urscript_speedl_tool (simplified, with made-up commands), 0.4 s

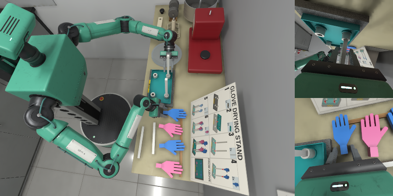R -9 916 293, 58 81 -6, -10 0 -100, 44. L 26 844 556, -10 61 -78, 99 1 -12, 35. Base. Camera 1739, -12 91 40, 99 13 0

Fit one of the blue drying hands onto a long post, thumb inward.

right: speedl(in_tool([0.000, -0.002, 0.000, 0.00, 0.00, 0.00]), a=5)
right: rq_move(245)
left: speedl(in_tool([0.000, 0.000, 0.000, 0.00, 0.00, 0.00]), a=5)
left: rq_move(173)
set_base([0.000, 0.000, 0.000])
